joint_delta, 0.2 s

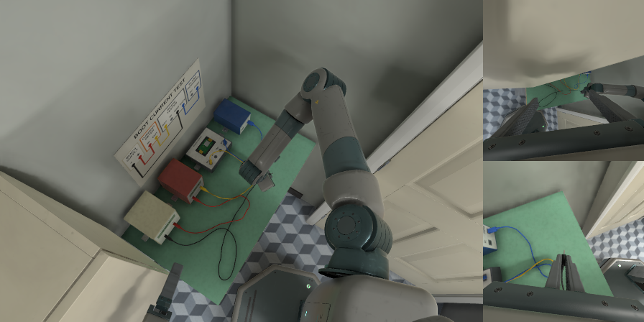R joints 48 76 -103 117 49 -75 18, 262 -539 81, -23 -34 -91, -66 75 -11, 11. L joints 118 31 -117 132 -93 26 -88, 452 -47 480, 6 -65 -76, -22 -75 62, 128. Torso joints 910. Base. Camera 301 -71 1311, 6 -38 -92, -98 -22 3

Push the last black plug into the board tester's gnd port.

R486583516581432571600490 L500500500499501500499500 B500500500
